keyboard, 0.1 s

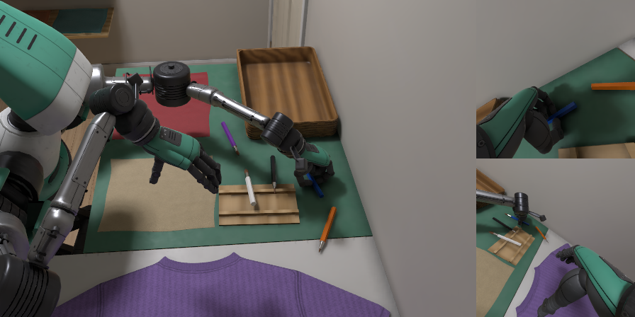R -106 702 708, 0 100 0, 100 0 -2, 96, tips 15 -12 123, 21 106 124, 4 106 125, -13 107 122, -28 104 102. L 188 942 927, -1 100 -1, -95 -1 -32, 1, tips 18 -34 106, 19 -57 107, 6 -43 66, -9 -40 58, -21 -39 53. Base. Camera 937, 0 68 74, 100 0 0

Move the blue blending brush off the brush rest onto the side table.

L> r1 x1
